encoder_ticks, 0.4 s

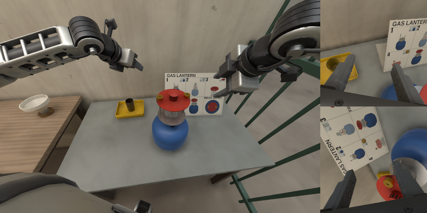R joints 112 40 -97 117 -100 69 160, 471 -76 403, 51 22 -83, -83 -14 -55, 60. L joints 86 69 -73 124 -121 71 53, 507 259 410, 75 -6 -66, -9 -100 0, 59. Torso joints 454. Base. Head 17 45. Camera 118 23 610, 68 20 -71, 29 -96 0
3322,2499,943,3376,909,2835,3864,60,3028,2830,1221,3455,667,2854,2651,59,454,0,0,2048,2239,2559

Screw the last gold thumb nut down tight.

3319,2653,910,3519,726,2737,3799,60,3027,2830,1220,3456,665,2854,2651,59,455,0,0,2048,2238,2558
